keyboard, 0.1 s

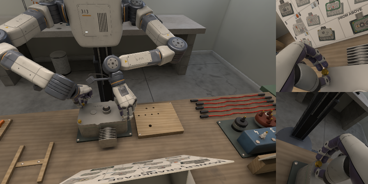R -249 486 498, 1 100 6, 10 -6 99, 16, tips 15 31 124, 24 62 125, 6 62 125, -10 40 66, -22 39 59. L -48 486 427, 3 100 -5, -57 6 82, 17, tips 15 -31 125, 24 -63 125, 6 -63 125, -10 -40 66, -22 -39 59. Base. Camera 604, 2 63 77, 100 -3 0

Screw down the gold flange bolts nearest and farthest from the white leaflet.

R> f1 L> d1 f1 x1
